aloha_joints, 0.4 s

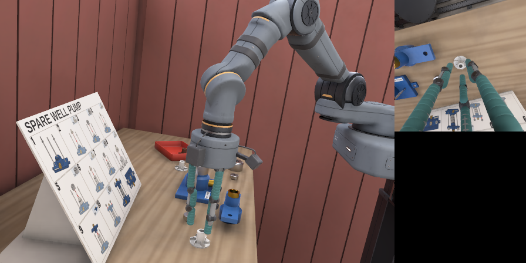R joints -24 -19 50 95 -11 42 2, 499 340 54, 0 -1 -100, -50 87 0, 40. Torso joints 801. Base. Camera 461 1018 410, 11 -97 -23, -98 -14 13
[-0.423, -0.327, 0.868, 1.650, -0.192, 0.732, 0.040, 0.31, 0.801, 0.000, 0.000, 0.000]

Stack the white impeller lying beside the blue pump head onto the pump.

[-0.423, -0.328, 0.929, 1.643, -0.173, 0.666, 0.057, 0.31, 0.802, 0.000, 0.000, 0.000]
